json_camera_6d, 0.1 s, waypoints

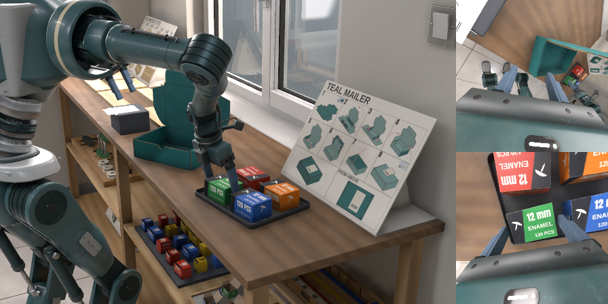R -16 75 1516, 23 84 49, 62 27 -74, 101. L -337 -196 1893, 44 90 5, 73 -32 -61, 58. Base. Camera 669, -1 -93 -36
{"right": {"position": [-0.016, 0.075, 1.516], "rotation": [0.753, -0.471, 0.459, 0.618, 0.266, -0.740], "gripper": 0.101}, "left": {"position": [-0.337, -0.196, 1.893], "rotation": [0.534, -0.301, 0.790, 0.725, -0.318, -0.611], "gripper": 0.058}, "base": [0.000, 0.000, 0.000]}

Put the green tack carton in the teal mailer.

{"right": {"position": [-0.017, 0.077, 1.517], "rotation": [0.752, -0.472, 0.459, 0.618, 0.265, -0.740], "gripper": 0.101}, "left": {"position": [-0.337, -0.196, 1.893], "rotation": [0.534, -0.301, 0.790, 0.725, -0.318, -0.611], "gripper": 0.058}, "base": [0.000, 0.000, 0.000]}
